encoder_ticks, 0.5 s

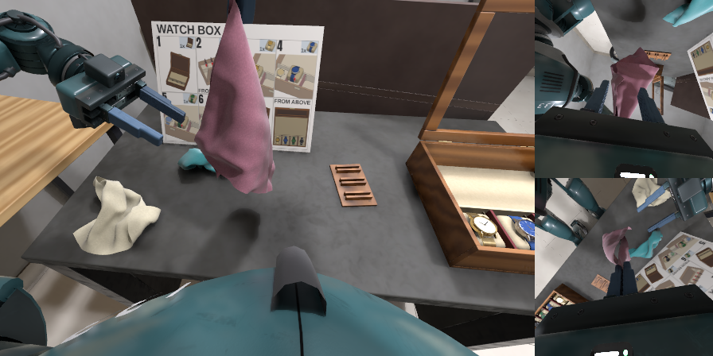R joints 120 3 -77 66 -57 105 -73, 400 65 366, -9 19 -98, 55 83 11, 2. L joints 119 71 -119 105 -19 71 97, 384 194 218, -19 -87 -46, 98 -21 -1, 51. Torso joints 254. Base. Head 6 49. Camera 107 8 429, 66 7 -75, 10 -100 0
3419,2081,1172,2797,1395,3242,1222,2,3403,2851,696,3244,1834,2860,3147,51,254,0,0,2048,2113,2603

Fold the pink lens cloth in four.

3412,2065,1167,2764,1384,3255,1066,0,3394,2817,680,3206,1872,2899,3085,48,254,0,0,2048,2114,2603
